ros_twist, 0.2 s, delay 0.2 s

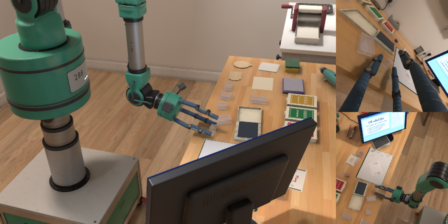R 714 -58 42, 96 -8 -27, 27 -2 96, 56. Camera 957 -1205 826, -29 80 -53, 95 31 -4

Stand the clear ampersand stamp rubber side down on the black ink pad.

twist: {linear: {x: -0.007, y: -0.003, z: 0.000}, angular: {x: 0.00, y: -0.16, z: 0.00}}
gripper: {position: 0.056}
